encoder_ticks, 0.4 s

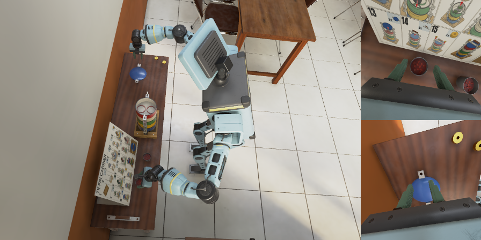R joints 113 42 -111 46 105 -74 -89, 618 -472 104, -1 1 -100, -100 -1 1, 40. L joints 100 79 -103 107 60 -43 -138, 496 461 65, 47 0 -88, 0 -100 0, 67. Torso joints 432. Base. Camera 383 841 1586, -7 -47 -88, -99 -4 10
3329,2529,788,2574,3242,1203,1039,40,3190,2950,881,3261,2725,1554,475,67,432,0,0,2048

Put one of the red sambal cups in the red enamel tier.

3329,2530,789,2577,3241,1204,1035,40,3159,2932,872,3236,2699,1589,495,67,432,0,0,2048
